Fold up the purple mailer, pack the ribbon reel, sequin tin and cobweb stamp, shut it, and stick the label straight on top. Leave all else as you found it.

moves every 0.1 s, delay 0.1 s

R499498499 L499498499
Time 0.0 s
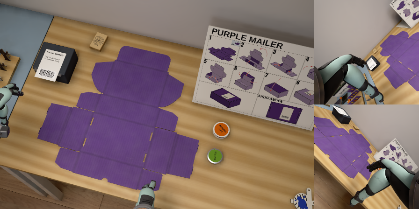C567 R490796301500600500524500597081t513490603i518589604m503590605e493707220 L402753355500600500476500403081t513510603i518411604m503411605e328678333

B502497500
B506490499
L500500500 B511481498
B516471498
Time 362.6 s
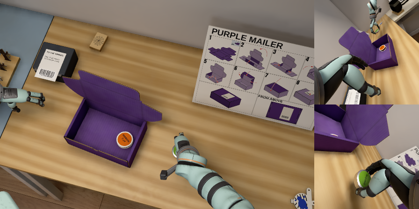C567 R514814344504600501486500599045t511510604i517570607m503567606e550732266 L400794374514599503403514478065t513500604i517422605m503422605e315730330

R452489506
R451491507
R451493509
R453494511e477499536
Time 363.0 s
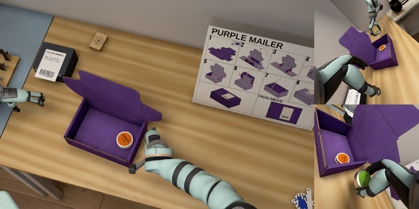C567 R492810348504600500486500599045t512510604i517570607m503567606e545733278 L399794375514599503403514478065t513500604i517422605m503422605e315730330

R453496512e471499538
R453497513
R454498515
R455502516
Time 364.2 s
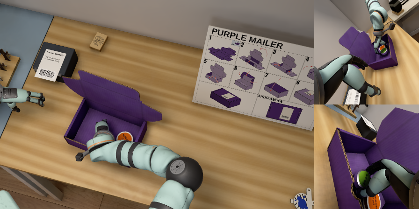C567 R454831361504600500486500599045t512510604i517570607m503567606e515751308 L399794375514599503403514478065t513500604i517422605m503422605e315730330

R501507498
hold
hold
hold
Rt500509499i499498500m501491498
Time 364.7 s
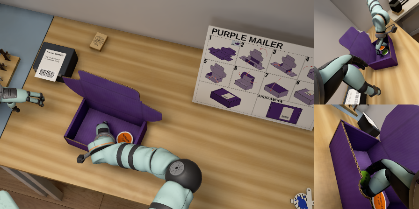C567 R454833361503600501486500599046t513510604i517571606m503567606e515753308 L399794375514599503403514478065t513500604i517422605m503422605e315730330

Rt500499500i499500500m500499500
Ri500501500m500501500
Rt500499500i500502500m500502500
Rt500499500i500503500m500502500
Rt500498500i500504500m500503500
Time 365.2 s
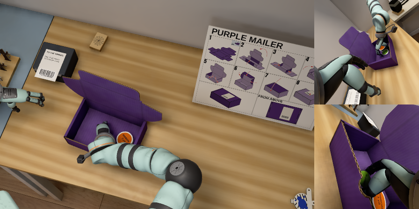C567 R454833361503600501486500599049t513508604i517571606m503569606e515753308 L399794375514599503403514478065t513500604i517422605m503422605e315730330

Rt500491500i500509500m500510499
Rt500493500i500513499
Ri501515497m500506499
Ri500507499
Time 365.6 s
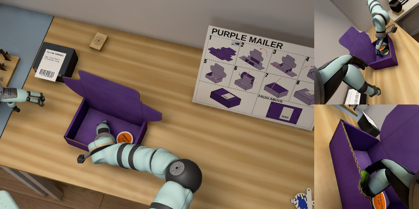C567 R454833361503600501486500599066t513501605i517583606m503578605e515753308 L399794375514599503403514478065t513500604i517422605m503422605e315730330

Ri501500500
Ri500497500
R500489499i500496500
R500471499i500496500
R501460499i500496500e503469499
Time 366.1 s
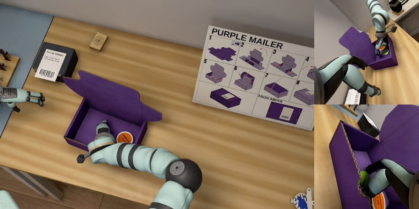C567 R454831361503600501486500599068t513500604i518583605m503578605e515752308 L399794375514599503403514478065t513500604i517422605m503422605e315730330

R501457499i500496500
R505460494500499500500
R514465486500497500500
R523471479501495501500
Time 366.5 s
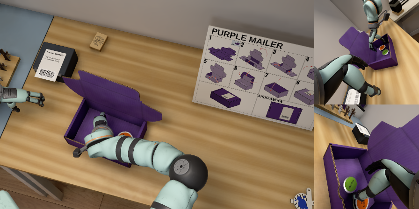C567 R455814360503600501486499599065t513500604i518578605m503578605e518738306 L399794375514599503404514478065t513500604i517422605m503422605e315730330

R531476472501494502500
R535478468501493501500
R535478468502492501500e534483458
R535479468502492501500
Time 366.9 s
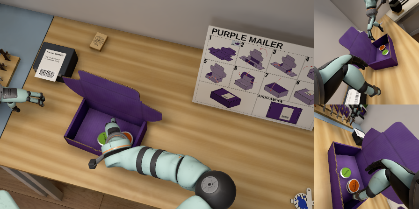C567 R469801348501600504475496597065t513500604i518578605m503578605e537728287 L400794375514599503403514478065t513500604i517422605m503422605e315730330

R535480468501493501500
R535479468501493501500
R536479468501492501500
R536479467501492502500
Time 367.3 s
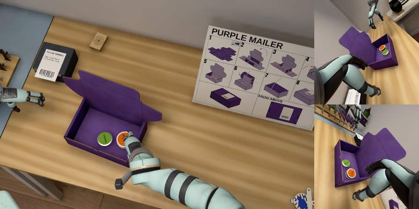C567 R482793336499600507466493594065t513500604i518578605m503578605e547724269 L399794375514599503404514478065t513500604i517422605m503422605e315730330

R536479468501493502500
R536479468501493501500
R535480468501493501500
R535480469501493501500
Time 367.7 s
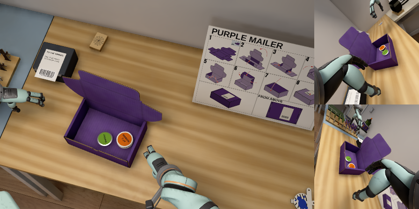C567 R498784322496599510456489589065t513500604i518578605m503578605e551722239 L400794374514599503403514478065t513500604i517422605m503422605e315730330

R536479469501492501500
R527483476501493501500
R512491488
hold
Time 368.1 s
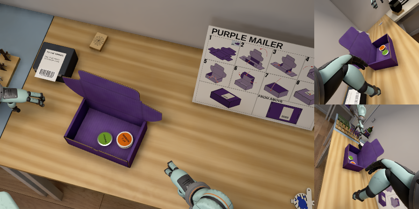C567 R513775309493599512446485583065t513500604i518578605m503578605e547726215 L400793374514599503403514478065t513500604i517422605m503422605e315730330

hold
hold
L500497498
L504495498501500497500
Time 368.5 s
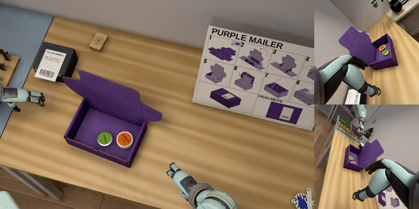C567 R513776309493599512446486583065t513500604i518578605m503578605e547726215 L400794375514599503403514478065t513500604i517422605m503422605e315730330

L511490498501500494500
L518484497501500490500e503500503
L524478497502499486500e504497503
L528472498503497483500e504497503
